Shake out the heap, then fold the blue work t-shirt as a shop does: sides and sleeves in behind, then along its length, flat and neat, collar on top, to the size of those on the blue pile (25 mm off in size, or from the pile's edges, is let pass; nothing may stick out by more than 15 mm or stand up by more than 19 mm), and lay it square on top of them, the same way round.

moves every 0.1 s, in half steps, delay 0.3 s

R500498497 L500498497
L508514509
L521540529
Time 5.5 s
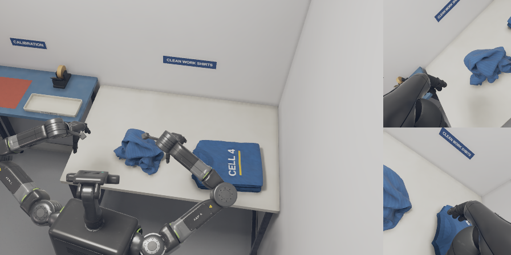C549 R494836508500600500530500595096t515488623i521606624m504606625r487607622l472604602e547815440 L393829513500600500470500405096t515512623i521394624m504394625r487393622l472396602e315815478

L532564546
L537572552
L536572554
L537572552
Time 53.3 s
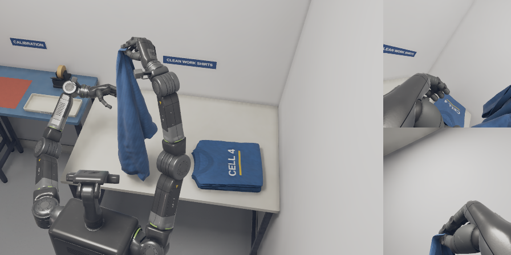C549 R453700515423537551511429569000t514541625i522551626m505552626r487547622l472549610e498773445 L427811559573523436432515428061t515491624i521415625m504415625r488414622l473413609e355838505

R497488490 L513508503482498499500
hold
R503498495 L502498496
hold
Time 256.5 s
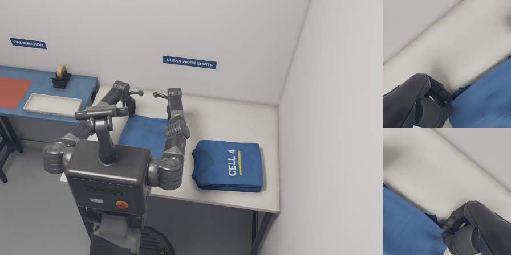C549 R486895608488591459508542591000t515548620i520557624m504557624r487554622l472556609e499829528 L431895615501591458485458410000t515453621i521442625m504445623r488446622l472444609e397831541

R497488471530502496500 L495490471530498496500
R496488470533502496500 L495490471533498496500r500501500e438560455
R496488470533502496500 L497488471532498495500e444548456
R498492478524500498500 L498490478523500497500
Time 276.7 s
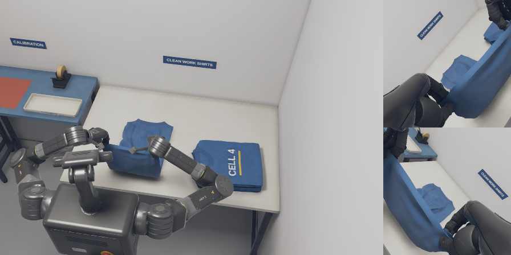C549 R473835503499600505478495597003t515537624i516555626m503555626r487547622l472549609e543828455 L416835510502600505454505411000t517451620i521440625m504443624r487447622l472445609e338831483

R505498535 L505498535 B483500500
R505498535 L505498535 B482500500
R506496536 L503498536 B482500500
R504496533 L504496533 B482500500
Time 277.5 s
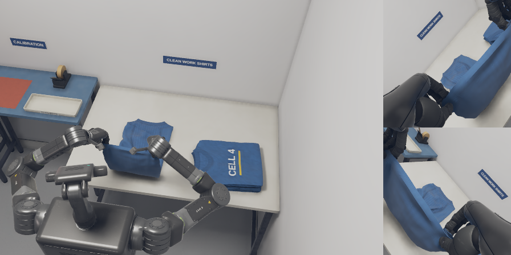C549 R473835502499600505478495597003t515537624i516555626m503555626r487547622l472549609e539827444 L416835509502600504454505411000t517451620i521440625m504443624r487447622l472445609e339830471

R503496529 L504498530 B485500500
R504498527 L504498527 B486500500
R504498527 L503498526 B486500500
R505498525 L503496523 B487500500
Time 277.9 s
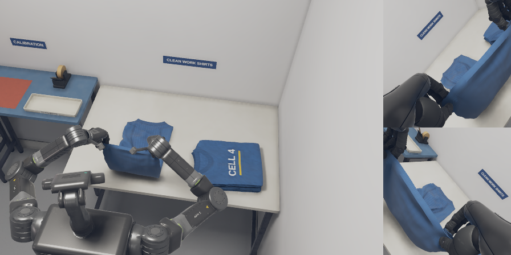C549 R473835502499600505478495597003t515537624i516555626m503555626r487547622l472549609e537827439 L416835510502600505454505411000t517451620i521440625m504443624r487447622l472445609e340829466

R502498522 L502496522 B489500500
R501498517 L502498519 B490500500
R503498516 L501500517 B492500500
R502498512 L502498512 B493500500
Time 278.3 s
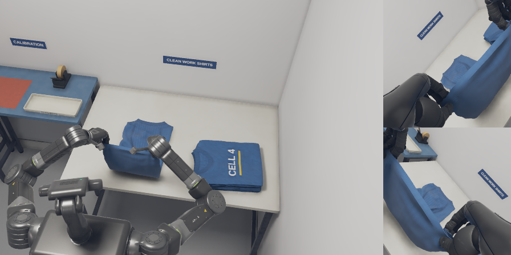C549 R473835502499600505478495597003t515537624i516555626m503555626r487547622l472549609e534826435 L416835510502600505454505411000t517451620i521440625m504443624r487447622l472445609e341829461

R502496509 L501496507 B495500500
R499498506 L501498504 B496500500
L500498503
R500498500
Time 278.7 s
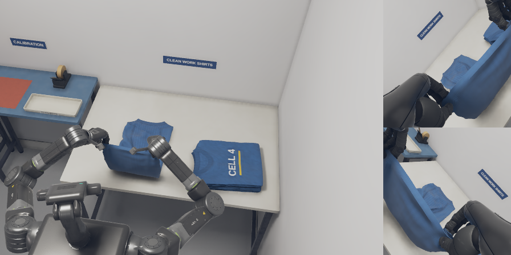C549 R473835502499600505478495597003t515537624i516555626m503555626r487547622l472549609e533826433 L416835510502600505454505411000t517451620i521440625m504443624r487447622l472445609e342828459

hold
hold
hold
L499496496
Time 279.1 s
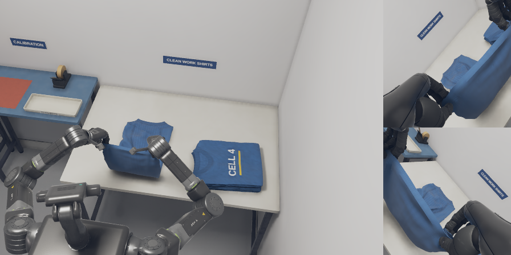C549 R473835502499600505478495597003t515537624i516555626m503555626r487547622l472549609e532826432 L416835510502600505454505411000t517451620i521440625m504443624r487447622l472445609e342828458

hold
hold
hold
hold
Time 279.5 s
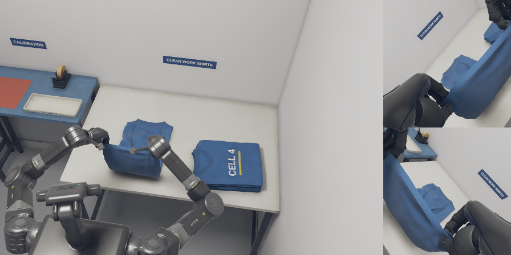C549 R473835503499600505478495597003t515537624i516555626m503555626r487547622l472549609e532826432 L416835510502600505454505411000t517451620i521440625m504443624r487447622l472445609e342828458

R502502522500504500500 L504502520500496500500
R505508545500508500500 L508506545500492500500
R509512562500510500500 L510510564500490500500
R512512565502510499500 L509512565502490499500
R510510564502510499500 L509512562502490499500
R509512559503510500500 L509512559502490499500
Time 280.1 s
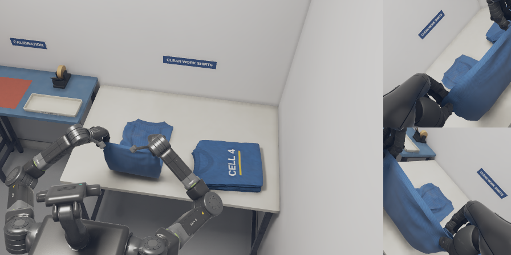C549 R473835505499600505480495598003t515537624i516555626m503555626r487547622l472549609e531825434 L417835512502600505456505411000t517451620i521440625m504443624r487447622l472445609e344828459

R507522556501508502500 L510520556500492500500
R506534552 L507532553500494500500
R506542549500504500500 L505542550
R506544549 L505544550503498500500
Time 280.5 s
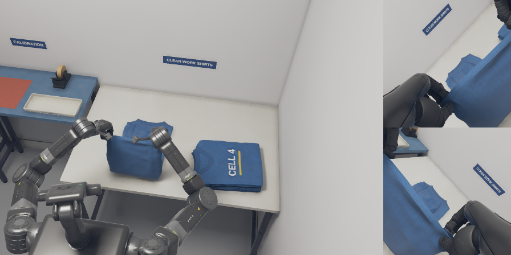C549 R476838519500600505487495599003t515537624i516555625m503555626r487547622l472549609e526824438 L419838526502600505462505408000t517451620i521440625m504443624r487447622l472445609e350826461

R506544549502504499500 L505544547503498500500
R506542549 L508542548503496500500
R506542549 L505542547
R505542545503502500500 L505544545
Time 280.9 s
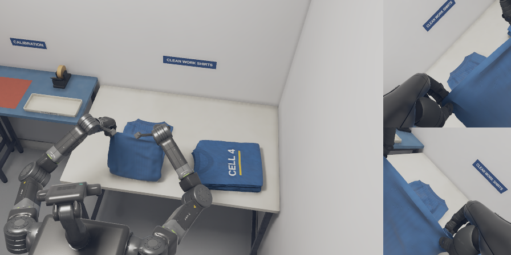C549 R477845528499600504490496599003t515537624i516555625m503555626r487547622l472549609e520825440 L420845535502600504465504407000t517451620i521440625m504443624r487447622l472445609e356827463

R502542522511502501500 L500544523509498495500
R501544494520502502500 L499544496518498493500
R498544476524502501500 L495544475522498492500
R498542468525500503500i503481492e536550455 L496542470525500493500
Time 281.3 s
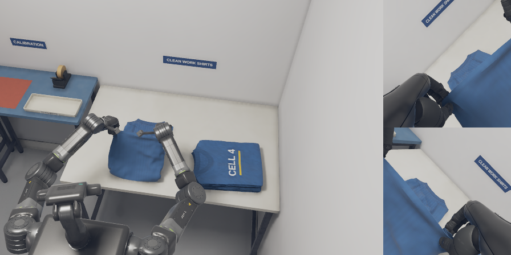C549 R478854538500600504491496599003t515537624i516555625m503555626r487547622l472549609e514826443 L421853545501600505466505406000t517451620i521440625m504443624r487447622l472445609e362827463

R496546457525498503500 L493546457524502491500
R495552443527498504500 L492550442525504490500e440560445
R492556429528498503500 L490554431525504490500
R492552427528496503500 L490552428526504491500
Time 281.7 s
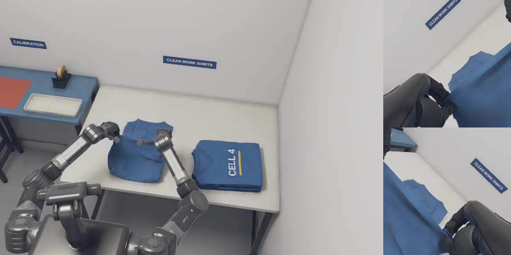C549 R478862538499599516492484598003t515537623i517555626m503555626r487547622l472549609e519835437 L421862545505599515468516407000t517451620i521440625m504444624r487447622l472445609e356837458

R492550429528496503500 L492552429526504491500
R493552431527496504500 L490552431525504490500
R492550437525498503500 L491552438524502491500
R494546445523498502500m501488494 L492546445521502491500
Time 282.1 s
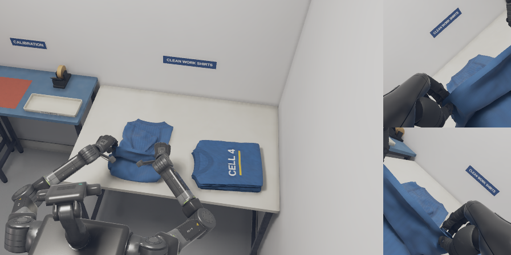C549 R477872528497594534491466594003t517538623i522556626m503555626r487547622l472549609e527847422 L420872535512594531467533412000t517451620i521440625m504444624r487447622l472445609e345849447

R494546448523498502500t502529487 L494546448521502491500
R495546450521498504500i497480491 L493544449519502492500
R494544448521498504500 L494544448519502492500e502546416
R495540453520498502500 L494540451518502493500e509542418
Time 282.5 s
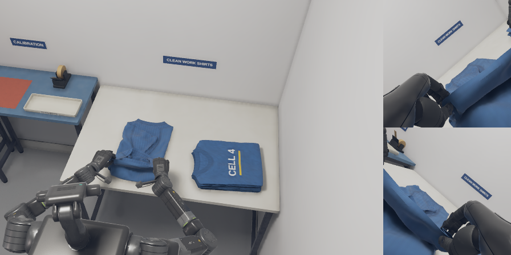C549 R475882515494586551490449585003t517538623i522556626m503556627r487547622l472549609e528859406 L418883522518586547468551420000t517451620i521440625m504444624r487447622l472445609e340860431

R496528467i491484493m502487494 L496528467513500497500e510530443
R500512484506500501500t504528487 L497512484506500498500
R502500499i492486494
Ri493484493 L500500503500500500500
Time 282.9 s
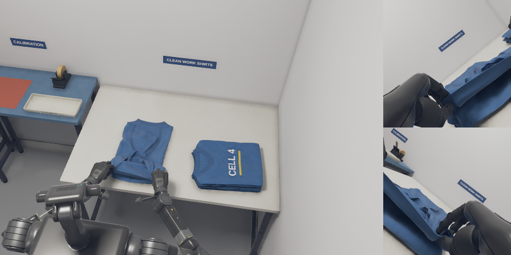C549 R474891506491578562490438577000t515540623i528550625m503556627r487547622l472549609e523868391 L417891513524578557470562427000t517451620i521440625m504444624r487447622l472445609e339869416

Rm500486494
Ri495482492
Rt505528486
Ri496481491m503486493
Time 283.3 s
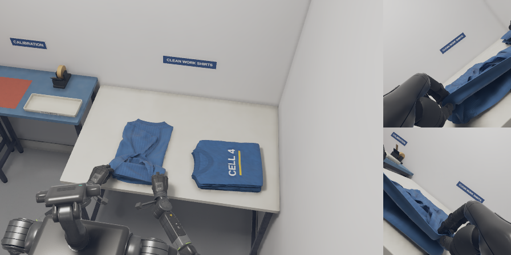C549 R474892504491577564490436576000t514540623i525553626m504556627r487547622l472549609e522870388 L417892511525577559471564429000t517451620i521440625m504444624r487447622l472445609e340870412

hold
hold
Ri496481492
hold
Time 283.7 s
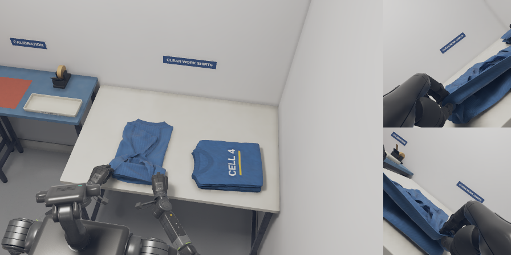C549 R474892504491577564490436576000t512540623i521553626m502556627r487547622l472549609e522870388 L417892512524577560471564429000t517451620i521440625m504444624r487447622l472445609e340871412

Rt505529486
hold
hold
hold
hold
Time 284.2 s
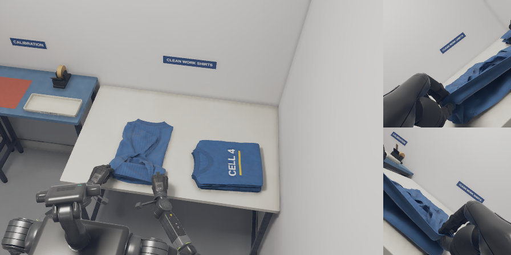C549 R474892504491577564490436576000t513540623i523553626m504556628r487547622l472549609e522870388 L417892512524577560471564429000t517451620i521440625m504444624r487447622l472445609e340871412

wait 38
L499500498
L499502496t501487494i499515495m500505498r500499500l500499500
Lt500502500i500506497m500499499r500494500l500494500
L499502496t499512504i500501500m500497501r500493500
L499502496t498521504i500493500m500490501r500493499l500492500
L498502491t498516504i500496501m500495502r500496500l500496500
L490492478496500501500t499513501i500492500m500493500r500492500l501492500
L478482464493500503500t500502500i500499500m500499500r500496500l500497500
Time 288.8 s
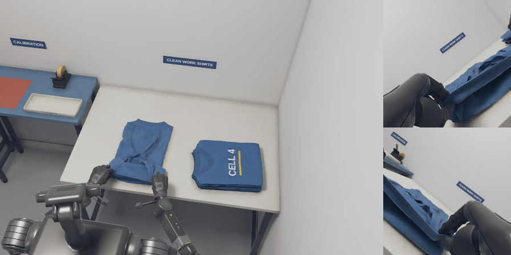C549 R474892504491577564490436576000t513540623i523553626m504556628r487547622l472549609e522870388 L417893511524577560471564429000t517453620i521441625m504443624r487444622l472442609e340871412

L472476453491500505500t500505500i500494500m500494500r500492500l500492500
L475472456490500503500t500501500i500499500m500498500r500498500l500498500
L492454483490496503500t500506500i500494500m500494500r500494500l500494500
L511432514490490503500t500501500i500499500m500499500r500499500l500499500
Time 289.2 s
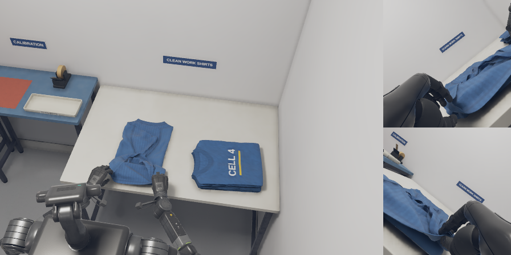C549 R474892504491577564490436576000t513540623i523553626m504556628r487547622l472549609e522870388 L415892507524578558470563428023t515473624i521434625m504434625r487435621l473433610e337870410

L526418535490488503500e526484574
L531422542490488503500t500498500r500502500l500502500e537484578
Re505496503 L537448552493490503500t501494499i500503499m500502499e549490573
L543480563t500497500i500503500m500503500r500502500l500503500
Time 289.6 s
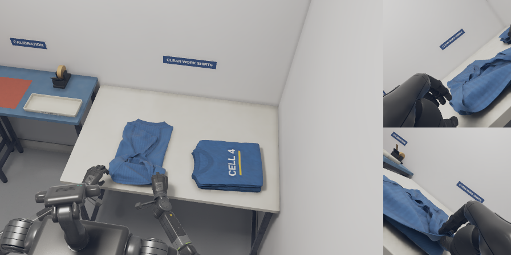C549 R474892504491577564490436576000t513540623i523553626m504556628r487547622l472549609e522870388 L412886502521582554470558424031t515476624i521430626m504430625r487430621l472428610e332866413

L551500572498496501500t500496499m500501499r500502500
L552504577500496500500t500500501m500501500l500502500
L552504574500494500500t500498500i500502500m500501500r500502500l500502500
L549504573500494500500t501492498i500505499m500503500r500503500l500503500
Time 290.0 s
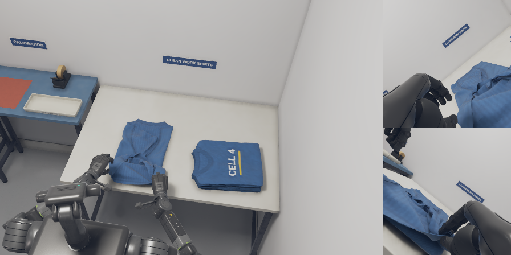C549 R474892504491577564490436576000t513540623i523553626m504556628r487547622l472549609e522869388 L419874513515585550475552418024t515472624i521433625m504432625r487431621l472430610e341864426

L552504574t500498500i500503500m500504500r500503500
L550504575498496501500t500495499i500503499m500501500r500504500l500503500e572474550
R499498498 L552504574498496501500t499503501i500501500m500501500r500502500e573468549
L549502573t500499500i500502500r500503500l500503500e576464546
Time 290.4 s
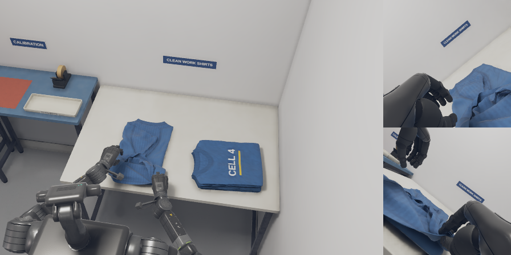C549 R474892504491577564490436576000t513540623i523553626m504556628r487547622l472549609e522869388 L429875527513586550478552417019t515469624i521436625m504434625r487434621l472433610e355863436

L549504573499496498500t501491497i500506499m501503499e580460541
L545504569499494498500t500499500i500501500m500504500e580456538
L531502544t500494498i500503499m500502499
L512498518t499505502i500498501m500500501
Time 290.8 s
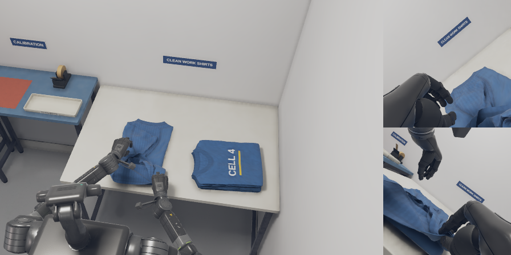C549 R474892504491577564490436576000t513540623i523553626m504556628r487547622l472549609e522869388 L439877541511586549479550416015t515468624i521438625m504436625r487438621l472436610e370857445

Lt500500501i500501500m500500501
Lt501493498i500504499m500502500
Lt500501500i500501500m500501500
Lt499504501i500497501
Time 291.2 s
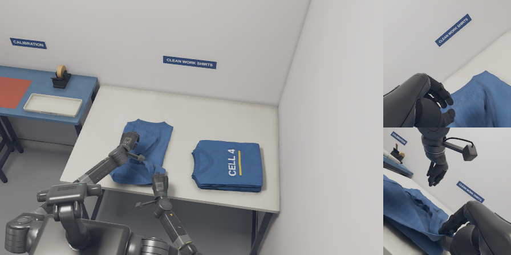C549 R474893505491577564490436576000t513540623i523553626m504556628r487547622l472549609e522869388 L446878551510587548481550415007t516462622i521442624m504439624r487439621l472437610e381851450

Lt499507502i500496501
hold
L496498498
hold
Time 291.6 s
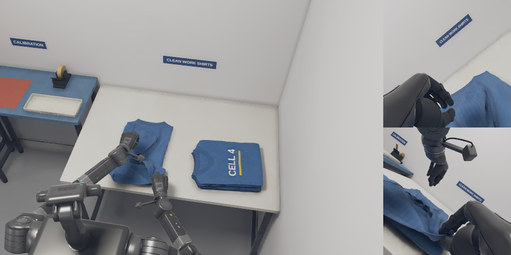C549 R474892504491577564490436576000t513540623i523553626m504556628r487547622l472549609e522869388 L446877551511587549482550415007t515463623i521442625m504440625r487439621l472437610e381851450

hold
L499498498
hold
R497498497
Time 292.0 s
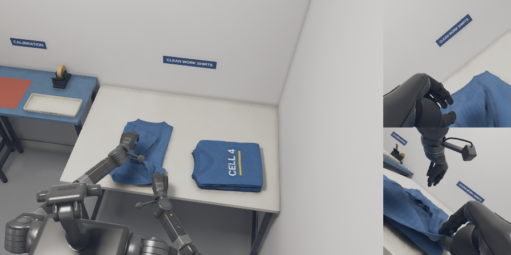C549 R474892504491577564490436576000t513540623i523553626m504556628r487547622l472549609e522869388 L445877551511587549482550415012t515467624i521440625m504439625r487439621l472437610e380851450

R498498494 B502500500
R497498490 B504500500
R498498488 B506500500
R499498486 B507500500
R498498481 B509500500
R495498475 B510500500
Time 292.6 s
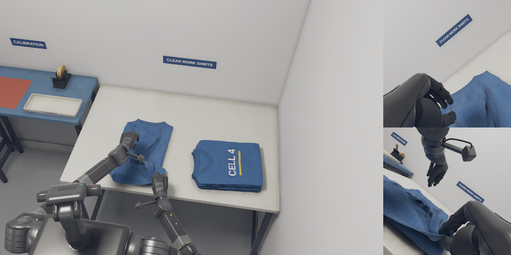C549 R474892504491577564490436576000t513540623i523553626m504556628r487547622l472549609e522870388 L446877551511587549482550415012t515467624i521440625m504439625r487439621l472437610e381851451

R496498473 B512500500
R495498471 B513500500
R495498468 B515500500
R495498468 B516500500
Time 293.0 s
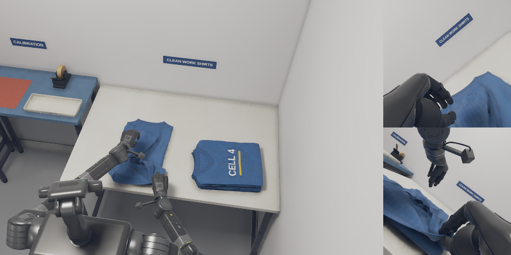C549 R474893504491577564490436576000t513540623i523553626m504556628r487547622l472549609e523870389 L446877555511587549482550415012t515467624i521440625m504439625r487439621l472437610e381851454

R495498465 B517500500
R494498464 B517500500
R493498462 B517500500
R493498462 B517500500
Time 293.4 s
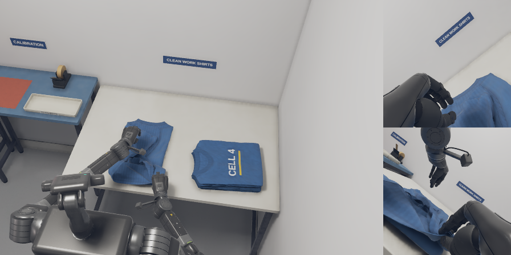C549 R474892504491577564490436576000t513540623i523553626m504556628r487547622l472549609e524870389 L447877561511587549482550415012t515467624i521440625m504439625r487439621l472437610e382851460

R494498464e506496472 B517500500
R494498464 B517500500
R494498464 B516500500
R495498465 B516500500
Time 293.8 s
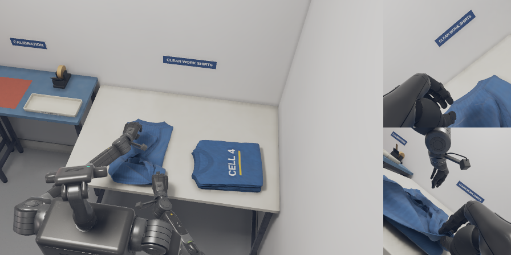C549 R474892505491577564490436576000t513540623i523553626m504556628r487547622l472549609e525871390 L448877568511587549482550415012t515467624i521440625m504439625r487439621l472437610e383851467

R494498467 B515500500
R493498469 B514500500
R494498474 B512500500
R495498475 B511500500
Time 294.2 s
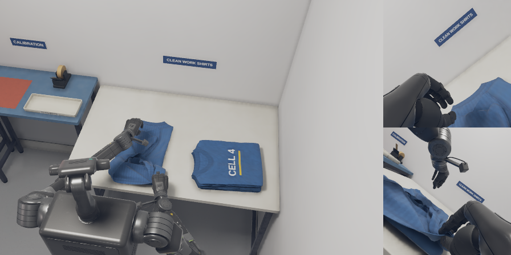C549 R474892505491577564490436576000t513540623i523553626m504556628r487547622l472549609e527870391 L449878575511587549482550415012t515467624i521440625m504439625r487439621l472437610e384851474

R495498478 B509500500
R496498483 B508500500
R497498487 B506500500
R497498490 B504500500
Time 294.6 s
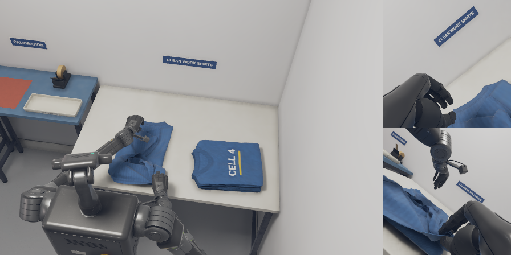C549 R474892505491577564490436576000t513540623i523553626m504556628r487547622l472549609e527870391 L449878579511587549482550415012t515467624i521440625m504439625r487439621l472437610e384851479

R498498494
hold
hold
hold
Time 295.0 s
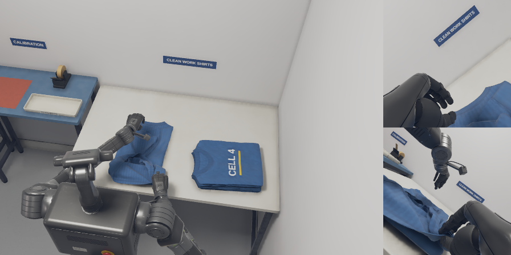C549 R474893505491577564490436576000t513540623i523553626m504556628r487547622l472549609e527870392 L450878582511587549482550415012t515467624i521440625m504439625r487439621l472437610e385851481

hold
L500502500
L509522498497496500500
L517546496493494501500
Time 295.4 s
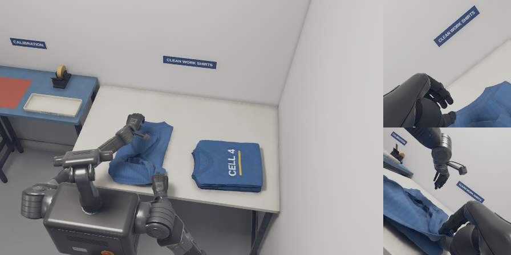C549 R474892505491577564490436576000t513540623i523553626m504556628r487547622l472549609e527870391 L450877582511587549482550415012t515467624i521440625m504439625r487439621l472437610e385851481

L525562495491492502500
L526564497491492502500e543482506
L526564497493492501500e541472513
L520562496493492501500e543466514
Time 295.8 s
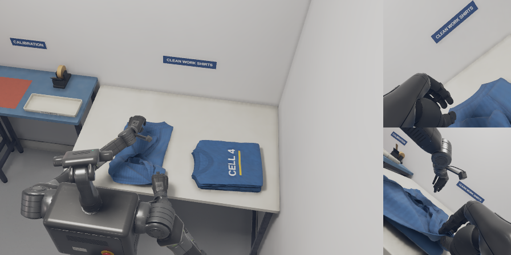C549 R474892505491577564490436576000t513540623i523553626m504556628r487547622l472549609e527870391 L451882582510588547483548414012t515467624i521440625m504439625r487439621l472437610e388851481

L513548497e538474508
L504532499e525482505
L499522498498500501500e514490501
L497518500e513492503
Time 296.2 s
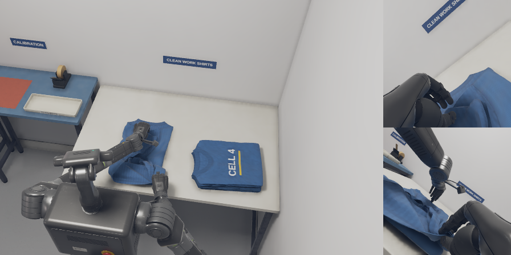C549 R474892505491577564490436576000t513540623i523553626m504556628r487547622l472549609e527870391 L456895581507590543488543411012t515467624i521440625m504439625r487439621l472437610e396847482

L499520498e516492500
L497520500e516492500
L496516498
hold
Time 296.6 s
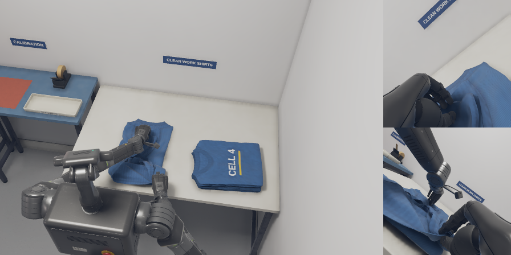C549 R474893505491577564490436576000t513540623i523553626m504556628r487547622l472549609e527870391 L457901581505591542488542410011t515466624i521440625m504439625r487439621l472437610e400844483

Lt500506502
Lt501507502
Lt501509503
Lt501510503 B501500500
Lt501511503 B509500500
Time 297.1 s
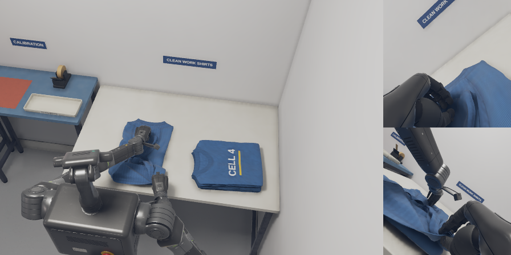C549 R474892504491576564490436576000t513540623i523553626m504556628r487547622l472549609e527870391 L457902581506591542488542410007t515462623i521440625m504439625r487439621l472437610e402843483

Lt501511503 B523500500
Lt501510502 B536500500
Lt501508502 B541500500
B536500500
Lt500509502 B521500500
